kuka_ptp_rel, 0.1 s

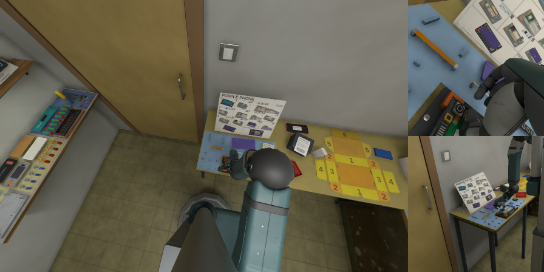R joints -88 63 115 -38 0, 60 490 27, 0 4 -100, 3 100 4, 10, tips 17 29 107, 18 63 108, 6 43 74. Torso joints 801. Base. Head 100 66. Camera -71 233 908, -7 40 -91, 98 18 0

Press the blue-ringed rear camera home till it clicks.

PTP_REL {A1 0.10, A2 -1.01, A3 0.59, A4 1.51, A5 0.02}
GRIP(10.6)
SET_thumb({thumb_x -0.1, thumb_y 3.2, thumb_z -0.9})
